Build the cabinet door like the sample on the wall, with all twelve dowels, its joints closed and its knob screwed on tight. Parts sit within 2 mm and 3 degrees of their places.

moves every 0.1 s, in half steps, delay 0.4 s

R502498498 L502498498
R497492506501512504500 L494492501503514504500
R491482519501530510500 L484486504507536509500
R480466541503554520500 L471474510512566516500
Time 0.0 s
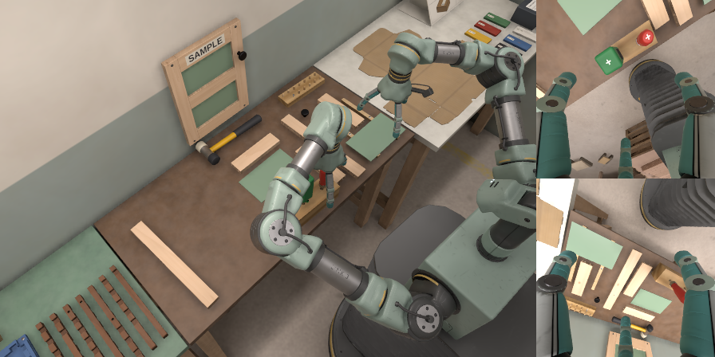C558 R582738457500600500423500436142t500418647i571541647m429541647e650697457 L528736398500600500577500564142t500582647i571459647m429459647e497694338

R470454559502576528500 L460466514514592524500
R465448569499588535500 L454460517512608531500
R466448571495590535500 L452458517511612535500
R472454560492578531500 L456464516507598533500
R478464547493560525500 L465470511504576530500
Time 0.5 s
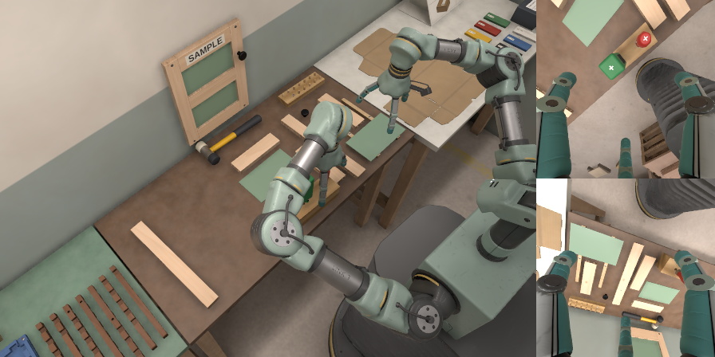C558 R578733463490599502408491461142t500418647i571541647m429541647e651698457 L523733400492599507594505533142t500582647i571459647m429459647e497691335

R486476528494540517500 L479480507503550520500
hold
hold
L500496498500504502500
hold
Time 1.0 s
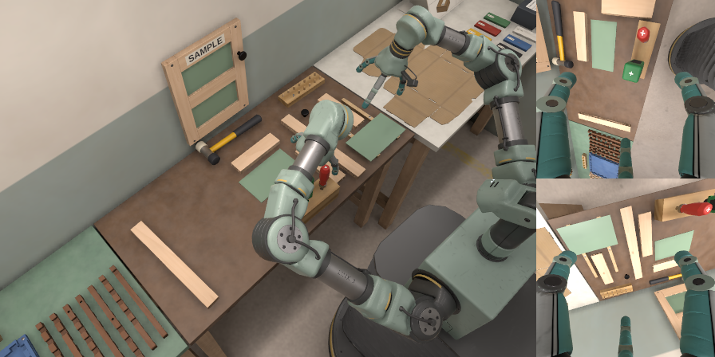C558 R573726474474596506404474504142t500418647i571541647m429541647e651700458 L516727403481596518595523480142t500582647i571459647m429459647e499685330

hold
hold
hold
hold
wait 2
R501496496 L501498496
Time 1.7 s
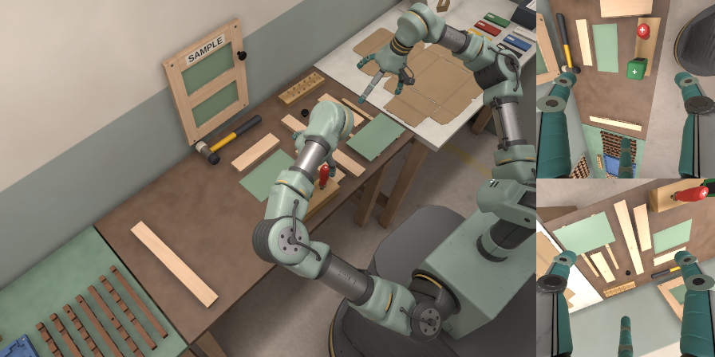C558 R573726474473596507404472508142t500418647i571541647m429541647e651700458 L515727404480596520594525475142t500582647i571459647m429459647e499685329

R501494496 L501496496
hold
R501496496 L501496496
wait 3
B500505499
B500513497
B499522495
R492494489502500500500 B499530494
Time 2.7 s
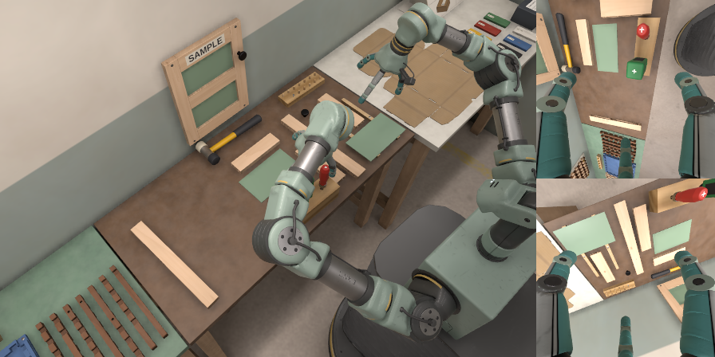C558 R573725474473596507404472508142t500418647i571541647m429541647e651700458 L515727403480596520594525476142t500582647i571459647m429459647e499685329

B499538493
B499545491
R500498498 B498552489
B498558488
B499562487
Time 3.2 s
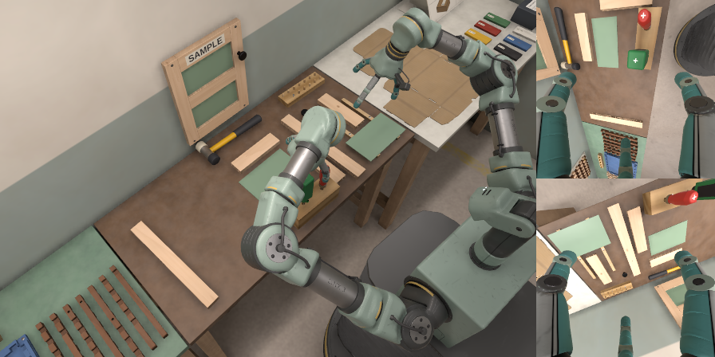C558 R566725467473596507404472509142t500418647i571541647m429541647e643700449 L507726397480596520593525474142t500582647i571459647m429459647e489685322

B499566487
B498569486
B498571486
B498572485
B498572485
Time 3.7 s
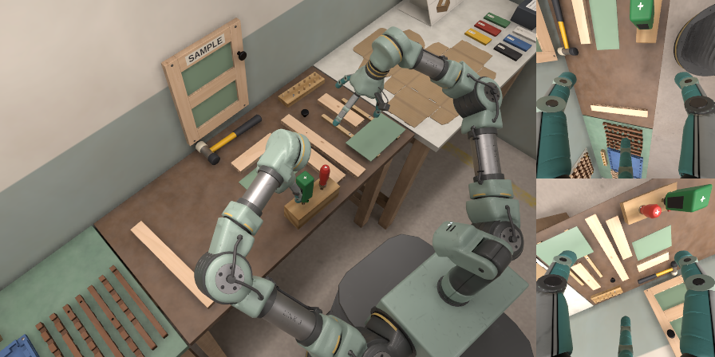C558 R546725447473596509405472514142t500418647i571541647m429541647e625700428 L484726380481596521592525469142t500582647i571459647m429459647e466685308

B499571485
B499568486
B498564487
B498560488
B499555489
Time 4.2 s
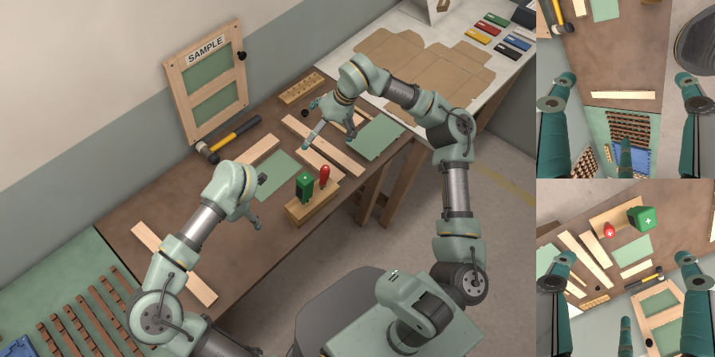C558 R526725427474596510406472519142t500418647i571541647m429541647e601700403 L460726364482596522590525465142t500582647i571459647m429459647e436685292

B499549490
B499541492
B499534493
B499526494
B499518496
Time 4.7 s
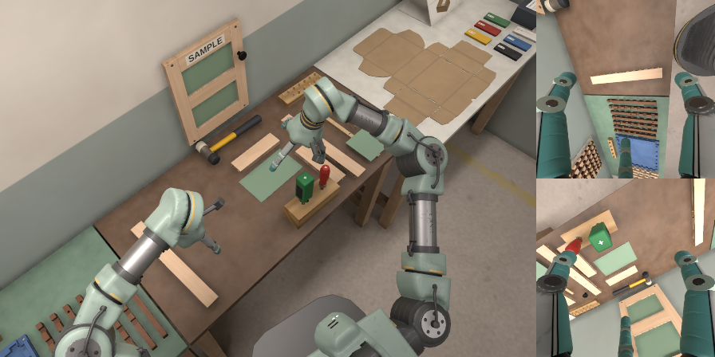C558 R506725411474596511407472523142t500418647i571541647m429541647e581700383 L438727351484596523589525461142t500582647i571459647m429459647e410685280

B500509498
hold
hold
hold
hold
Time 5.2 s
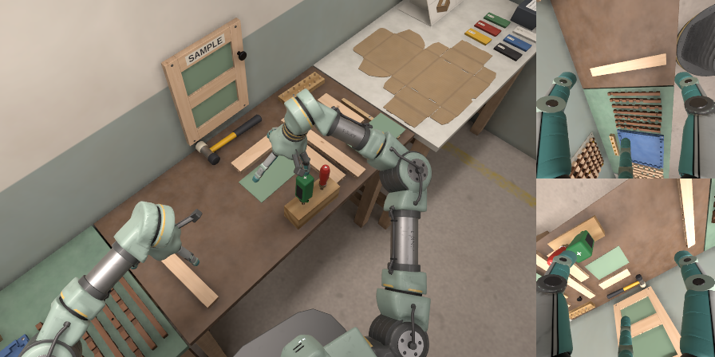C558 R498725405475596512407472525142t500418647i571541647m429541647e573700376 L429727346484596523588525459142t500582647i571459647m429459647e400685276

hold
hold
hold
hold
Rt500501500i499500500m501500500 L500502500500498500500t500499500i499501500m501501500
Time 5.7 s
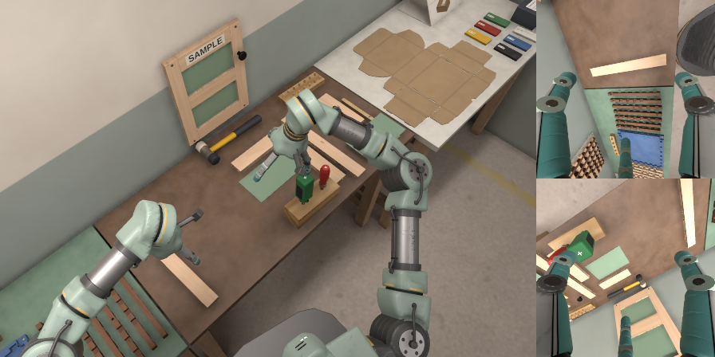C558 R499725406474596512407472525142t500418647i571541647m429541647e572700376 L430727346484596523588525459142t500582647i571459647m429459647e400685276

Rt500509500i492496500m508496500 L495522505499488496500t500491500i492505500m508505500
Rt500512500i490494500m510494500 L486548512499472490500t500488500i490506500m510506500
Rt500511500i491494500m509494500 L475584522498454484500t500489500i490506500m510506500
Rt500508499i491495499m509495499 L466612531497438480500t500492500i491505500m509505500
Rt500506500i491495500m509495500 L463632536497428476500t500494500i490505500m510505500
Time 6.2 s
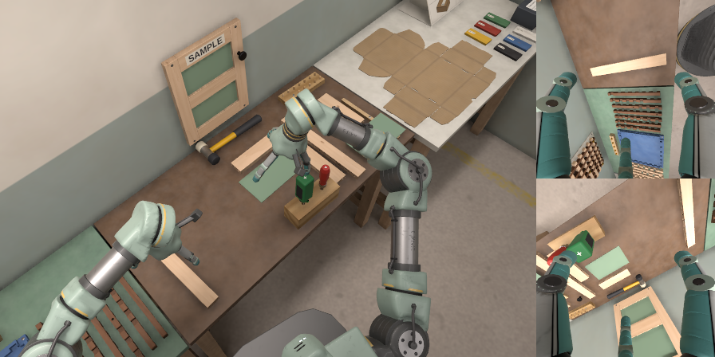C558 R499725406474596512407472525142t500421647i568540647m431540647e572700376 L429727346484596523589524460142t500580647i569461647m431461647e400685276

Rt500505500i491495500m509495500 L459640538497422476500t500495500i490505500m510505500
Rt500506500i490494500m510494500 L459644538495420478500t500495500i490505500m510505500
Rt500507500i490494500m510494500 L457646538493418481500t500493500i490506500m510506500
Rt500508500i490494500m510494500 L459646538491418481500t500492500i491506500m509506500
Rt500508500i490494500m510494500 L459646540492418483500t500492500i496503500m504503500
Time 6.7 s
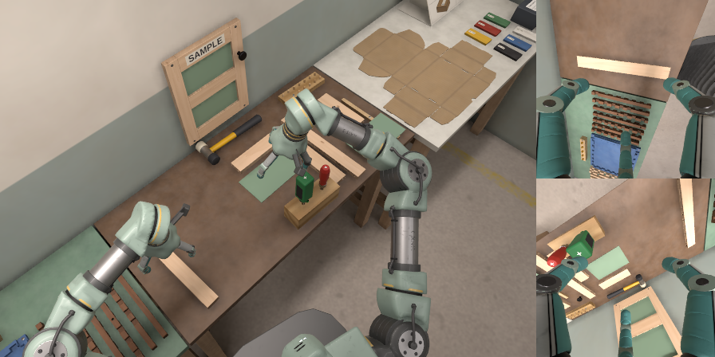C558 R498725406474596512407472525110t500435647i553531647m447531647e572700376 L423749353489598515599511498109t500565647i553469647m447469647e395700283

Rt500508500i490494500m510494500 L461638538490424485500t500492500i496502500m504502500
Rt500508500i490494500m510494500 L464624533490430489500t500492500
Rt500508500i489494500m511494500 L471596524493444493500t500501500i496502500m504502500e513578533
Rt500511500i490494500m510494500 L480570517495460495500t500492499i485509497m515509497
Rt500512500i495497500m505497500 L489540508497476496500t500499500i498501500m502501500
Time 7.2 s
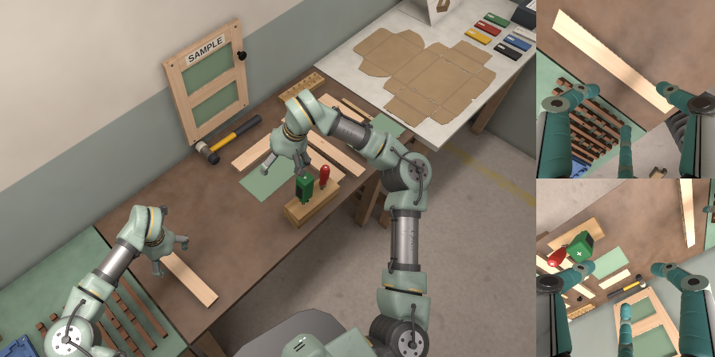C558 R498725406474596512407472525077t500448647i537522647m463522647e573700376 L414780361497600504583500555084t500553647i542476647m458476647e393720291

Rt500512500i496498500m504498500 Lt500488498i491506498m509506498
Rt500509500i499499500m501499500 L500504500500496500500t500499500i508496501m492496501
Rt500505498i490494497m510494497
Rt500503500i499499500m501499500 Lt500504501
Rt500505499i494497498m506497498
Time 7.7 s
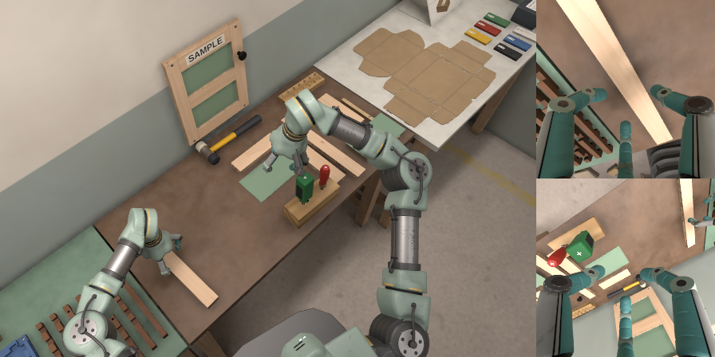C558 R499725406474596512407472525050t500464647i527516647m473516647e573700376 L411792364500600500568500573064t500544646i533481646m467481646e395731295

Rt500512497i489494495m511494495
Rt500501500i501501500m499501500
Rt500498501i506503502m494503502
hold
hold
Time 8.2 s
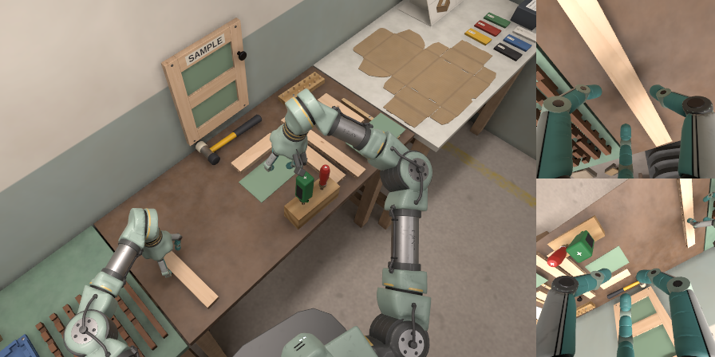C558 R499725406474596512407472525034t500472645i520512645m480512645e573700376 L411792364500600500568500573077t500547647i540477647m460477647e395731295

hold
Ri501501500m499501500 L500520498
L500542498
L500560498
L500562498
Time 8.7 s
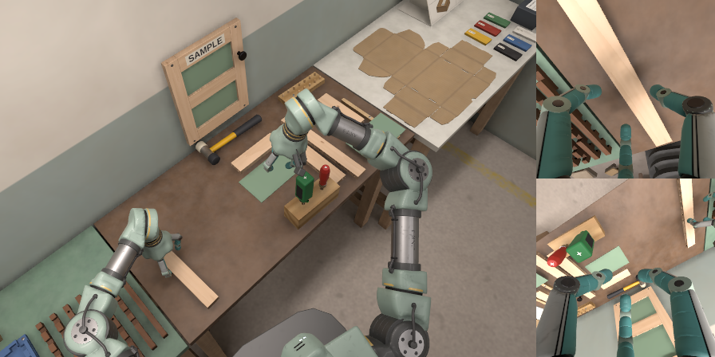C558 R499725406474596512407472525043t500470646i525514647m475514647e573700376 L411792364500600500569500573077t500547647i541477647m459477647e395731295

L500554498
L501544496t500496500i496502500m504502500
L501528496t500488500i489506500m511506500
Lt500488500
Lt500488500i489506500m511506500
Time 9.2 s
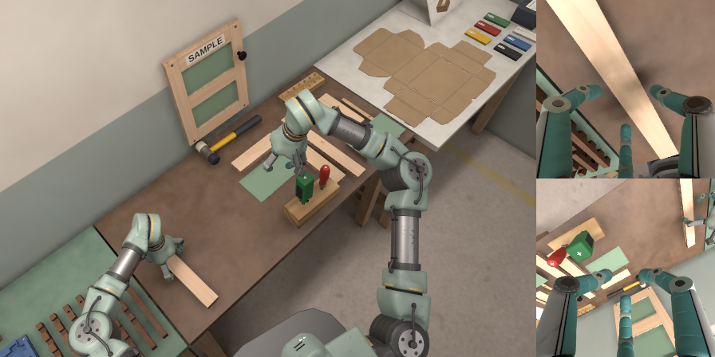C558 R498725406474596512407472525044t500470646i526515646m474515646e573700376 L411802365500600500568500573078t500547647i541477647m459477647e395737296

Lt500496498i496503498m504503498
Lt500487495i486510494m514510494
Lt500478491i477516488m523516488
Lt500476492i477516489m523517489
R497498494 L502492500t500471490i481518491m519518491
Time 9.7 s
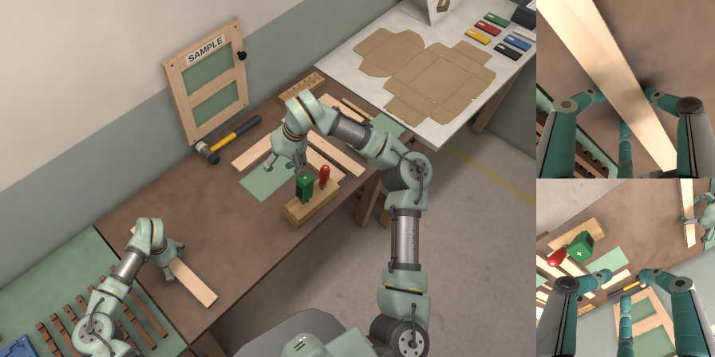C558 R499725405474596512407472525044t500470646i526515646m474515646e573700376 L411806364500600500569500573057t500538647i530481647m470481647e395739295

R482508484499494504500 L504466499t500473490i484516491m516516491
R462520471497486506500 L508440501t500473491i487515492m513515492
R435536455495476511500 L515422504501504494500t500474491i490515493m510514493
R415546441496470515500 L523422505502510488500t500476493i495514496m505513496
R399554429497466519500 L536426509508518471500t500478493i498512497m502513497
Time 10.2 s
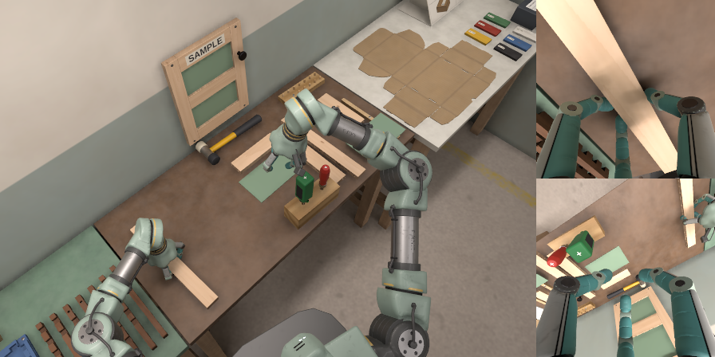C558 R498725405474596512407472524044t500470646i526515646m474515646e572700376 L411805364500600500568500573039t500538646i515483642m485483642e395739296

R390560424497464523500 L546432512512528456500t500480494i500512498m500512498
R386562421495462523500 L559430516519534445500t500481495i501511499m499511499
R386562423495462525500 L567428519522536440500t500482495i502511499m498511499
R395556428497464523500 L573426520526536438500i501509499m500509499
R408552434499470522500 L575426520530536437500t500483496m499509499
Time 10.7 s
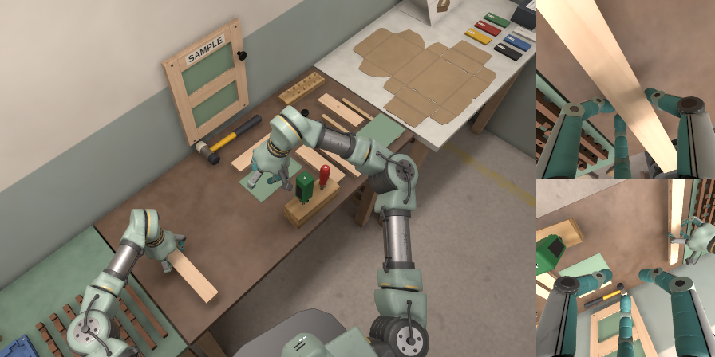C558 R481735394463593503407463507044t500470646i526515646m474515646e565710380 L416792366513599503573489567038t500538646i513483642m487483642e395732295

R428540447501476518500 L578426521534534439500i501508499m499508499
R448528461500482514500 L578426521536532440500t500484496
R470514476 L578426521538528442500i502508499m498508499
L575430520537526444500t500485496
L563442517532520453500i503507500m497507500
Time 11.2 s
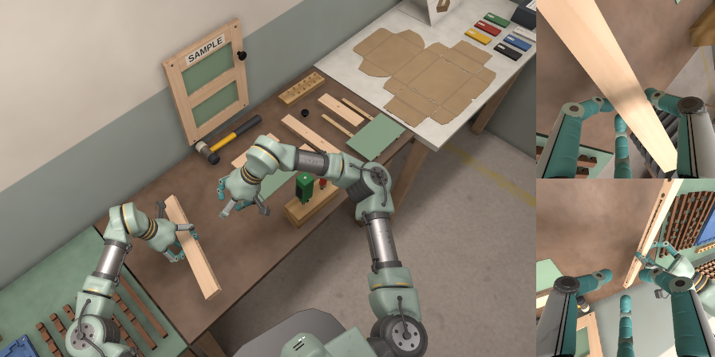C558 R459747380450586491415449486044t500470646i526515646m474515646e554723383 L433776372556582511573444539039t500538647i514483642m486483643e394737295

L548456511525514464500t500486496
L529472506517508477500t500485496
Li502508499m498508499
hold
hold
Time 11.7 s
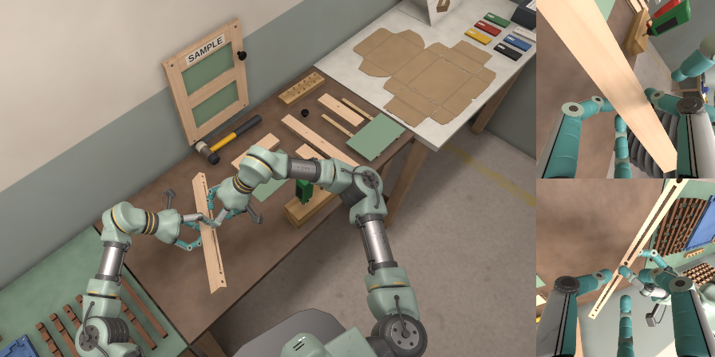C558 R457748378448585489417447483044t500470646i526515646m474515646e552726383 L446765376580558516556418515040t500538647i514482643m485482643e397744297

hold
Lt500484496i500508499m500508499
hold
Li499508499
Li500509499m500509499
Li501509499m499509499
Lt500485496i502509500
Lt500486496i503508500m498508500
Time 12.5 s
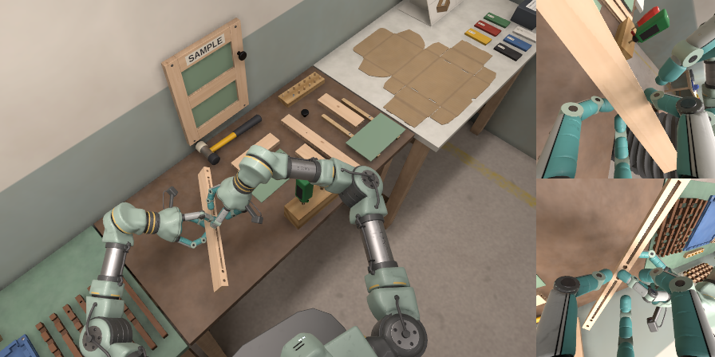C558 R457748378448585489417447483044t500470646i526515646m474515646e552726383 L447763376583553517552415511039t500537647i514482642m486482642e397746297

Lm497508500
hold
R500500498 Lt500487497i503508500
R492514497498500502500
R481532495
R475542493
R473546492 Li504508500m497507500
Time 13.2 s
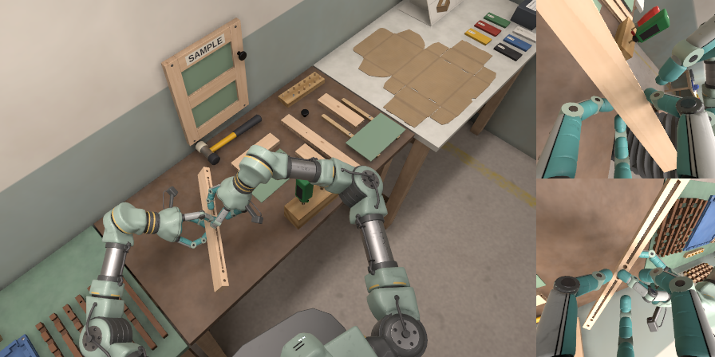C558 R457748378448585489417447483044t500470646i526515646m474515646e552726383 L447763376583553517552415511040t500537647i514482643m485482643e397746297

R475542491
R479534493t500504500i497498500m503498500
R487522494t500511500i490494500m510494500
R493510495t500511500i490494500m510494500
Li502508500
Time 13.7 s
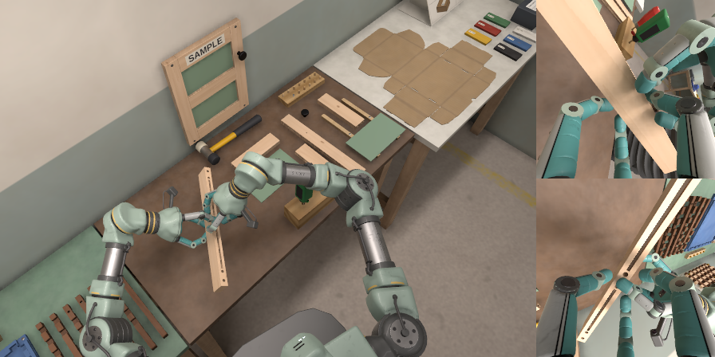C558 R452756377448584488417446484044t500470646i526515646m474515646e549731383 L447763376583553517552415511040t500537647i515482643m485482643e397746297

Rt500505497i494496496m506496496
Rt500514493i485490490m515490490
Rt500522487i477485482m523485482
Ri481486486m519486486
Rt500525487i488486491m512486491 Lt500491498i500504500m499503500
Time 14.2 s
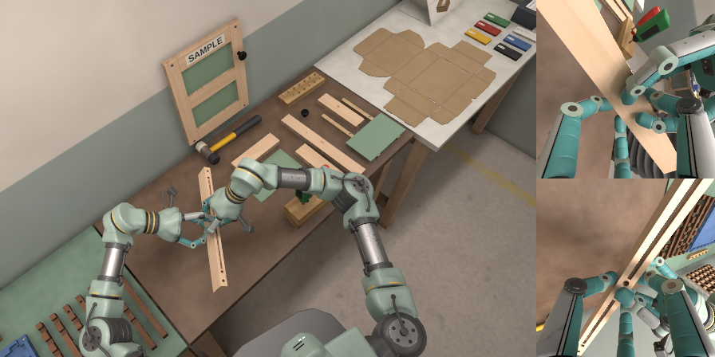C558 R450759377448584489417446484025t500478647i517511647m483510647e547733382 L447763376583553517552415511041t500537647i516481643m485481643e397746297

Ri492485493m508485493 Lt500497499i500502500m499502500
Rt500523488i493484493 Lt500501500i501500500m499500500
Rm508484493 Lt500502500i503500500m498500500
Lt500503500i504499500m497499500
Rt500524487i494483493m506483493 Lt500504500i505499501m496498501
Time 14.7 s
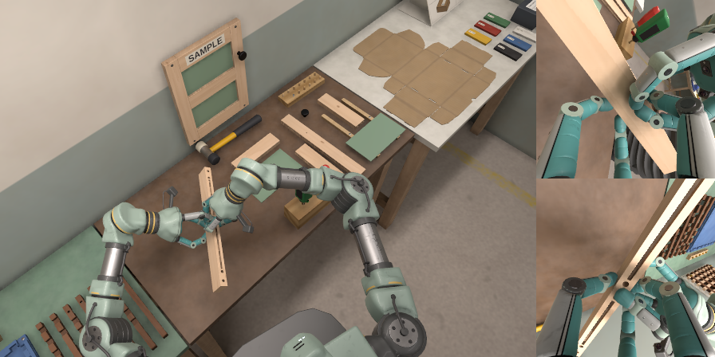C558 R450759377448584488417446484013t500479646i506509641m494509641e547733382 L447763376583553517552415511041t500537647i515481643m485481643e397746297

Rt500524488i486487488m514487488 Lt500511499i520493502m481493502
Lt500508500i524491503m476491503
Lt500504500i523496502m478497502
Li510501501m489501501
L499496496m497503500
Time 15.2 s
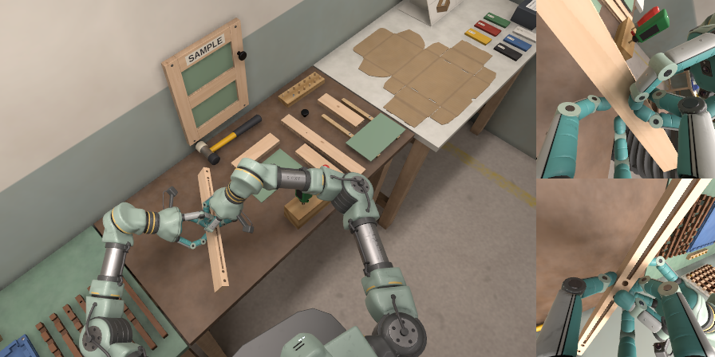C558 R450759377448584488417446484012t500478646i506508641m494508642e547734382 L447763376583553517552415511054t500543647i522478644m479478644e397746297

L483486494
L462474487i499501500m501501500
L438458476i499501500
R502500500500498500500 L424450460
R499516506507492493500 L426458432
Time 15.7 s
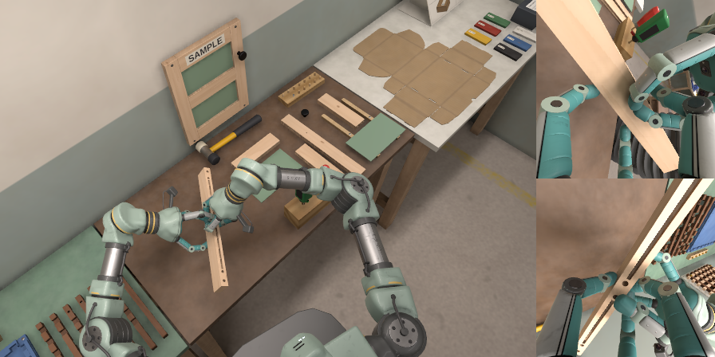C558 R450759377448584488417446484012t500478646i506509641m494508641e547734382 L447763376583553517552415511080t500547647i542475647m459475646e397746297

R496540515514482482500 L438472404
R491570525522470471500 L454486387
R487592536527460460500 L464494388e451524408
R486612542530452453500 L475496409e463516424
R485620549529448449500 L485498433e477512449
